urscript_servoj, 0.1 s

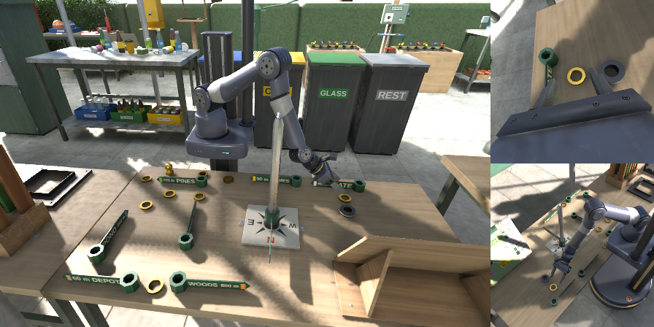R joints -61 66 86 117 31 36, 258 569 80, -10 76 -64, 99 11 -3, 65. Torso joints 439. Base. Camera 1164 308 729, -84 -11 -54, -13 99 0
servoj([-1.0651, 1.1433, 1.4955, 2.0490, 0.5398, 0.6228])
rq_move(105)
set_torso([0.439])
set_base([0.000, 0.000, 0.0000])

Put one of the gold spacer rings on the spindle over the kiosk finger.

servoj([-1.0780, 1.1687, 1.4584, 2.0551, 0.5295, 0.6171])
